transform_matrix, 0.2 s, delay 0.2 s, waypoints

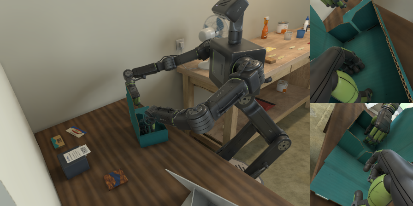R 542 -224 57, -3 15 -99, -16 98 15, 26, tips 16 18 106, 16 76 108, 6 43 74, -10 40 66, -22 39 60. L 497 32 17, 0 -1 -100, -38 92 -1, 45, tips 15 -18 123, 21 -79 125, 4 -77 125, -12 -80 122, -27 -82 110. Base. Camera 520 1039 778, -6 -87 -49, -99 12 -10
right matrix: -0.988 -0.155 -0.026 0.542 -0.157 0.976 0.151 -0.224 0.002 0.153 -0.988 0.057; gripper: 0.026; thumb: 0.016 0.018 0.106; index: 0.016 0.076 0.108; middle: 0.006 0.043 0.074; ring: -0.010 0.040 0.066; little: -0.022 0.039 0.060
left matrix: -0.924 -0.382 -0.004 0.497 -0.382 0.924 -0.009 0.032 0.007 -0.006 -1.000 0.017; gripper: 0.045; thumb: 0.015 -0.018 0.123; index: 0.021 -0.079 0.125; middle: 0.004 -0.077 0.125; ring: -0.012 -0.080 0.122; little: -0.027 -0.082 0.110
base: 0.000 0.000 0.000

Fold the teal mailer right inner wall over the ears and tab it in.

right matrix: -0.988 -0.153 -0.035 0.548 -0.157 0.962 0.223 -0.247 0.000 0.226 -0.974 0.011; thumb: 0.017 0.018 0.106; middle: 0.006 0.044 0.073; ring: -0.010 0.041 0.065; little: -0.021 0.039 0.059
left matrix: -0.924 -0.381 -0.019 0.492 -0.382 0.924 0.019 0.037 0.010 0.025 -1.000 -0.003; gripper: 0.050; thumb: 0.016 -0.015 0.124; index: 0.021 -0.080 0.126; ring: -0.012 -0.081 0.121
